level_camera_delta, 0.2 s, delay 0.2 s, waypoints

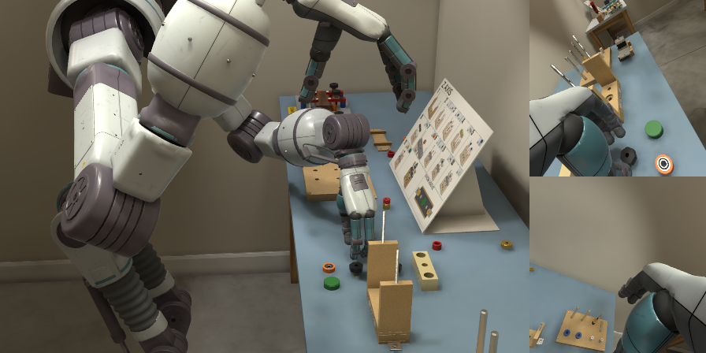R 120 345 1014, 1 100 1, 97 -1 -24, 119, tips 21 -14 152, 30 130 154, 6 130 155. L 170 822 1391, -1 100 1, -28 -1 96, 40, tips 21 -28 154, 34 -88 155, 9 -88 155. Base. Camera 1696, -1 42 91, 100 3 0

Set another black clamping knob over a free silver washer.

R500499501500500499500t500500500i500500500m500500500 L501504488499500499500t500500500m500500500 B500500500
